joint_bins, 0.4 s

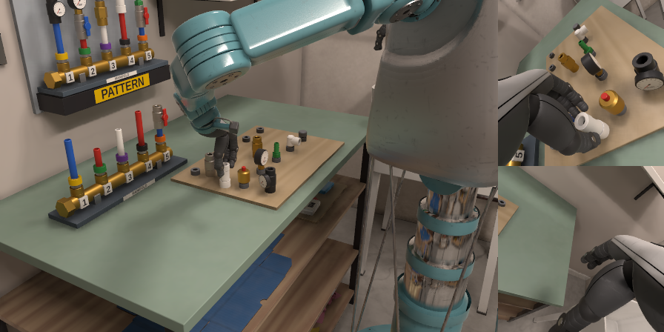R joints 16 39 3 144 38 -110 31, 378 -293 261, 0 0 -100, 100 0 0, 96, tips 15 -12 123, 21 106 124, 4 106 125. L joints 52 71 -81 99 101 -32 -49, 401 312 60, 0 0 -100, -51 86 0, 35, tips 15 -22 124, 21 -72 125, 4 -72 125. Torso joints 377. Base. Camera -410 901 529, 70 -57 -42, -64 -77 -1

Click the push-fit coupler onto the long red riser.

128 128 128 128 128 128 128 255 128 128 128 128 128 128 128 128 128 128 123 119 119 138 137 114 68 128 123 128 128 131 128 128 132 128 128 128 128 128
